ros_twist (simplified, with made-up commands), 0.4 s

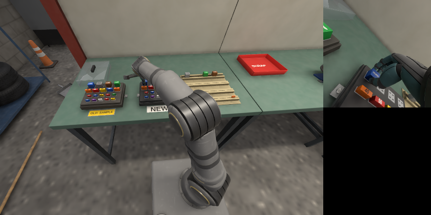R 566 204 60, 12 1 -99, 99 -5 12, 19, tips 12 24 104, 20 54 106, 3 55 105. Base. Camera 15 153 505, 62 -5 -78, -8 -100 0

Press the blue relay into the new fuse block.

twist: {linear: {x: 0.006, y: -0.017, z: 0.056}, angular: {x: 0.01, y: 0.00, z: -0.01}}
gripper: {position: 0.031}
thumb: {thumb_x: 0.000, thumb_y: -0.022, thumb_z: 0.001}
index: {index_x: 0.000, index_y: 0.024, index_z: -0.002}
middle: {middle_x: 0.001, middle_y: 0.024, middle_z: 0.002}
cmd_vel: {linear: {x: 0.000, y: 0.000}, angular: {z: 0.000}}
